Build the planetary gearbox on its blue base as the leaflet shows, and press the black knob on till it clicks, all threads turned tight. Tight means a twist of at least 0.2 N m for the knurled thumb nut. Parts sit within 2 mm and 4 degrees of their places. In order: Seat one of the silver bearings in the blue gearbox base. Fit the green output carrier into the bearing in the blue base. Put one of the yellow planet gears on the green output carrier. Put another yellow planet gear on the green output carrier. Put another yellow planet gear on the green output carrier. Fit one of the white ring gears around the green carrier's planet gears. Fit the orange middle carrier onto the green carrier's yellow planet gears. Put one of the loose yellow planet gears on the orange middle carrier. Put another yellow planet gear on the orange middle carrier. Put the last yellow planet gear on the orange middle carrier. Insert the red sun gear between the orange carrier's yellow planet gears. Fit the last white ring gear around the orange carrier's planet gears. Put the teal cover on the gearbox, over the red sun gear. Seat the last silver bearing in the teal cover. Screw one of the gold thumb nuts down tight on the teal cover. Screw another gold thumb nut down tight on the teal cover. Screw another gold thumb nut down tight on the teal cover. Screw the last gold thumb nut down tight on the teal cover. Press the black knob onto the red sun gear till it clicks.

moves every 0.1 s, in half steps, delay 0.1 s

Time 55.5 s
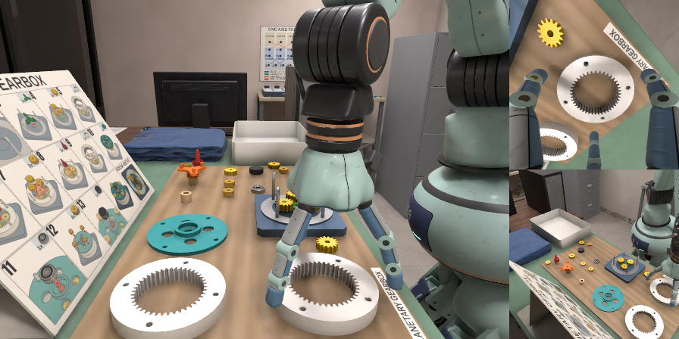C518 R518556336500600500520500402142t500418646i571541647m429541647e559431379

R501526498t500505500i496497500m505497500
R500520500
R500512500t500505500i496498500
Rt500501500i499500500m501499500
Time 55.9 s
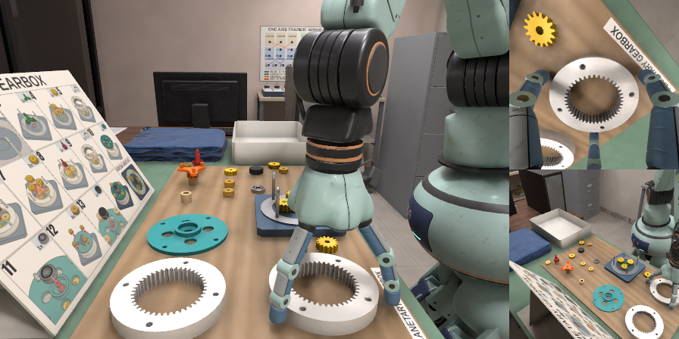C518 R518561336500600500520500402140t500422647i567539647m433539647e557433377

Rt500507502i491495503m508495503
Rt500501501i498499501m502498501
Rt500506502i491495502m509495502
Rt500499500i501500500m500500499
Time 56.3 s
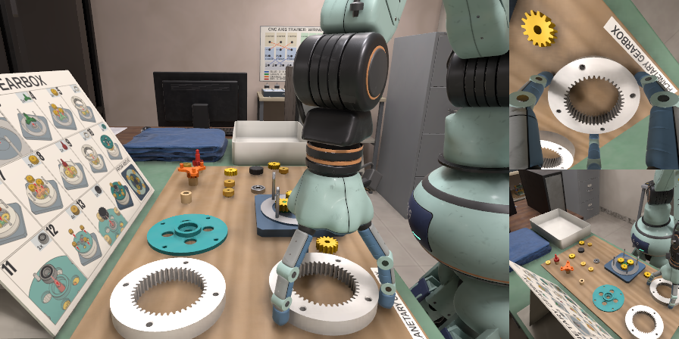C518 R518562335500600500520500402130t500427648i563536648m437536648e556433377

Rt500507501i491495502m509495502
Rt500514502i482490503m519489503
Rt500517502i477487502m523487503
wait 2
R500492500i479488502
R499480502
R500464504
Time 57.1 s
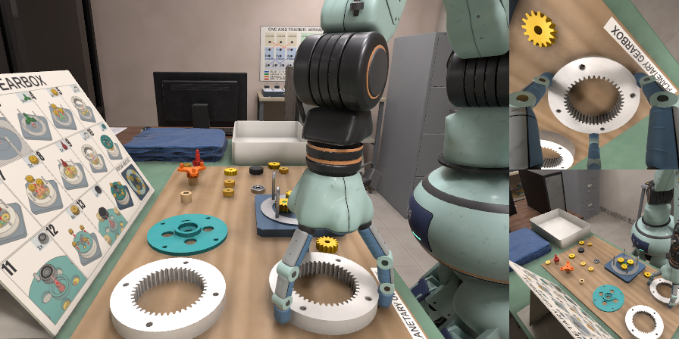C518 R518561336500600500520500402126t500429648i561535649m438536648e557433377

R501450512500502500500
R499434531500506500500
R498428555498508499500
R499434579500508500500
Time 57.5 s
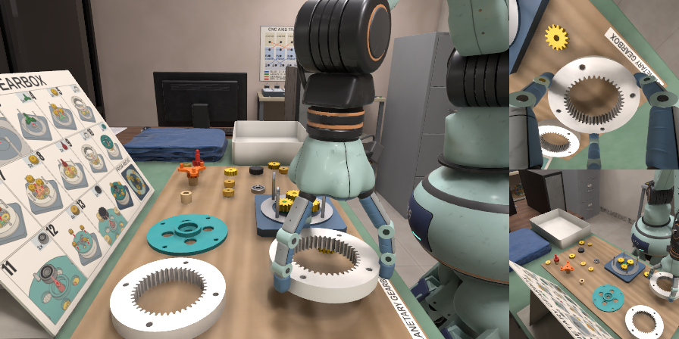C518 R518551339500600500518500402126t500429648i561535649m438536648e561427383

R501448589501508498500
R499462592501508498500
R498470598503508499500
R499478601502508501500
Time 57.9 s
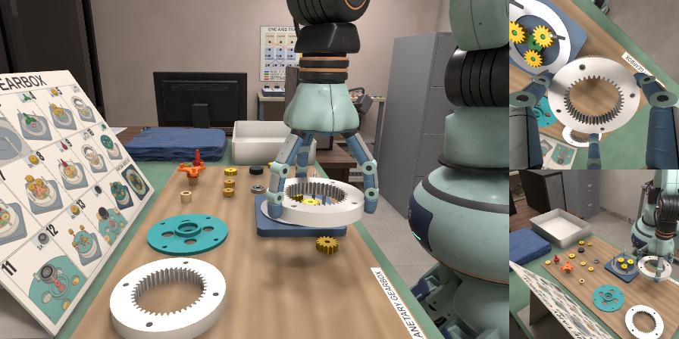C518 R518539360500600499512499401126t500429648i561535649m438536648e572418399

R498486603500508500500
R498498598501508498500
R499506592503508499500
R499518565
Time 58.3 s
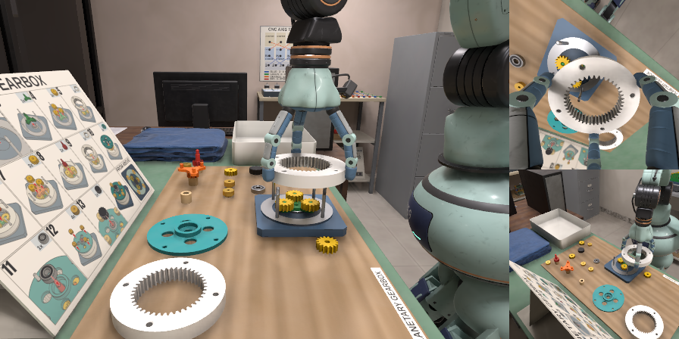C518 R518536379500600499506499400126t500429648i561535649m438536648e576415406

R499526540502504501500
R500520518
hold
hold
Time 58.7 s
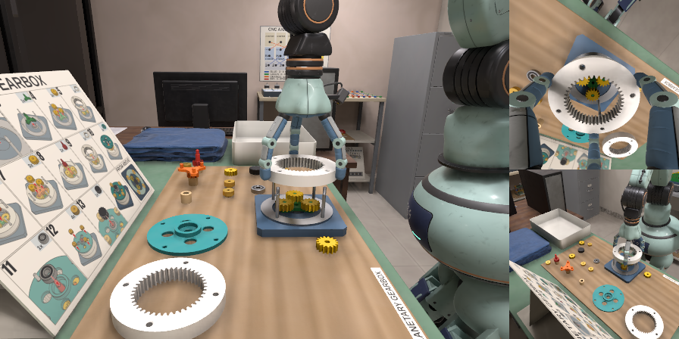C518 R517541389500600499503499400126t500429648i561535649m438535648e575416408

hold
R500500500
R499502502
R499506502
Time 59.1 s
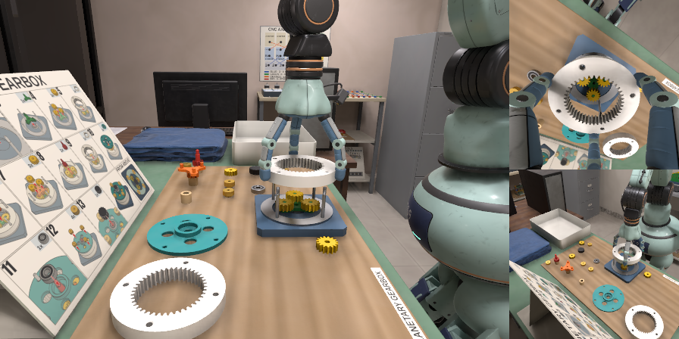C518 R517541389500600500503500400126t500429648i561535649m438535648e575416408

R500508500
R500510500
R500510500
R500510500
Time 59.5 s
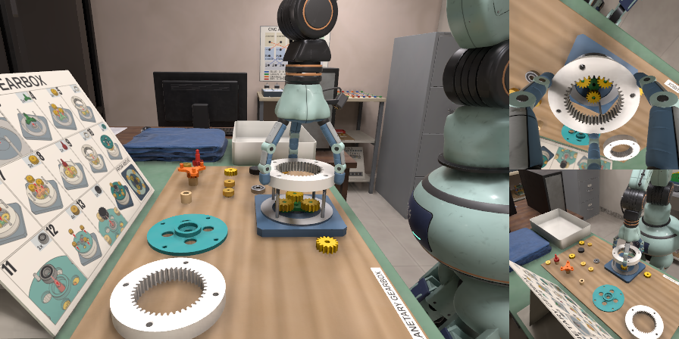C518 R517543390500600500503500400126t500429648i561535649m438535648e573416408

R500510500
R500510500
R500510500
R500510500
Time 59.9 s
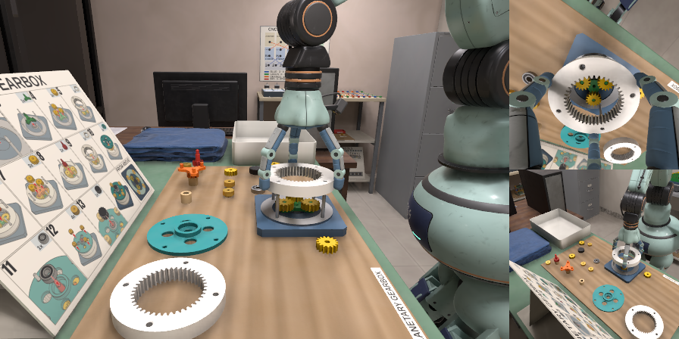C518 R517545390500600500503500400126t500429648i561535649m438536648e572417407

R500510500
R500510500
R500510500
R500510500
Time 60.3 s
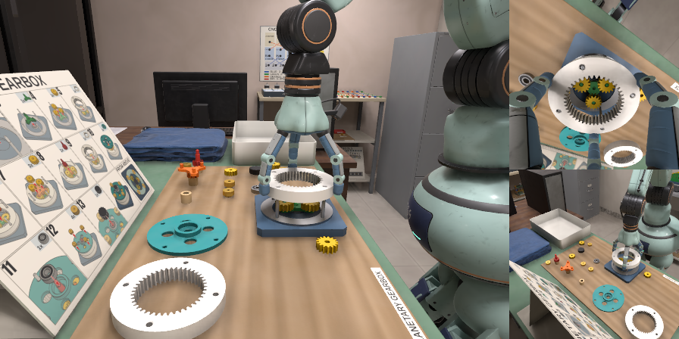C518 R517548390500600500503500400126t500429648i561535649m438536648e570418407

R502510501
R502510501
R500510500
R500510500
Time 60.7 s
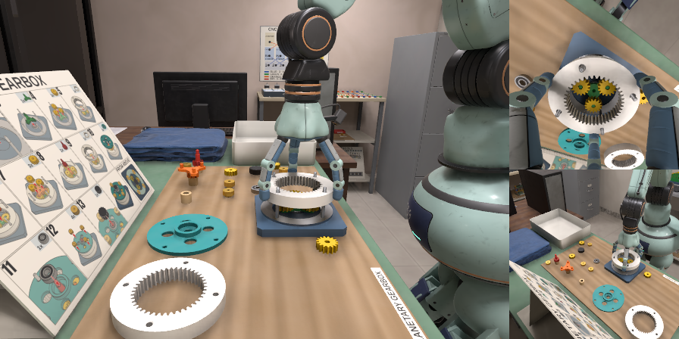C518 R517550390500600500503500400126t500429648i561536649m438536648e568419406

R500508500
R500510500
R500510500
R500510500
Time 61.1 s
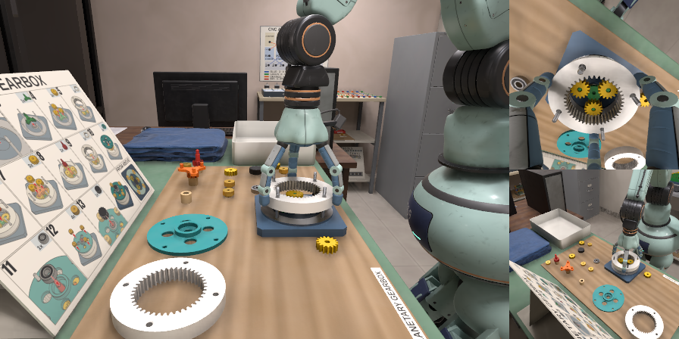C518 R517553390500600500503500400126t500429648i561536649m438536648e566420406

R502510501
R502510501
R500510500
R500510500
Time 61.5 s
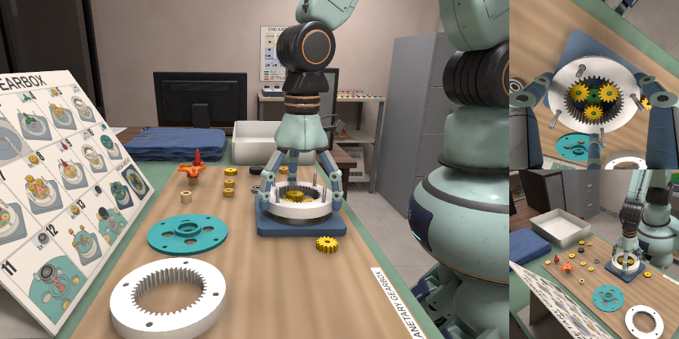C518 R517555390500600500503500400126t500429648i561536649m438536648e564421405

R500508500
R502508501
R502506501
R500506500i479489502m523488503
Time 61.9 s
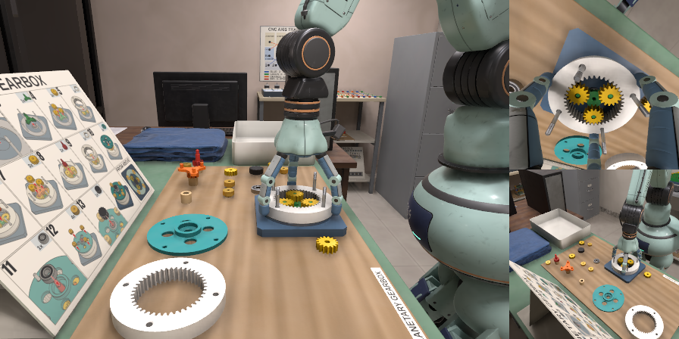C518 R517557390500600500503500400126t500429648i561536649m438536648e562422405

R500506500
R500498500
hold
hold
